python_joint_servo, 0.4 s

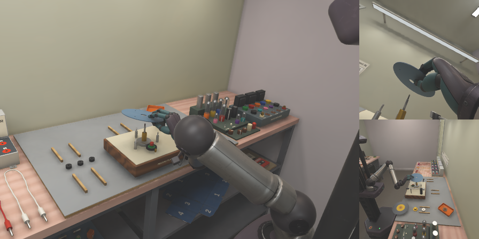R joints -44 57 -57 117 16 -98 46, 627 58 206, 96 26 -7, 6 2 100, 0, tips 16 40 124, 23 55 125, 6 52 123, -10 44 55, -22 42 51. Torso joints 592. Base. Camera -115 644 637, 65 -64 -41, -66 -74 11
arm.servo_j([-0.763, 0.996, -0.992, 2.043, 0.275, -1.719, 0.801])
arm.gripper.move(0.000)
arm.move_thumb(0.016, 0.040, 0.124)
arm.move_index(0.023, 0.055, 0.125)
arm.move_middle(0.006, 0.052, 0.123)
arm.move_ring(-0.010, 0.044, 0.055)
arm.move_little(-0.022, 0.042, 0.051)
torso.move(0.592)
base.move(0.000, 0.000, 0.000)

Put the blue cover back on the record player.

arm.servo_j([-0.713, 1.024, -0.984, 2.027, 0.262, -1.755, 0.831])
arm.move_thumb(0.016, 0.055, 0.118)
arm.move_index(0.022, 0.047, 0.122)
arm.move_middle(0.006, 0.050, 0.122)
arm.move_ring(-0.010, 0.043, 0.055)
arm.move_little(-0.021, 0.042, 0.051)
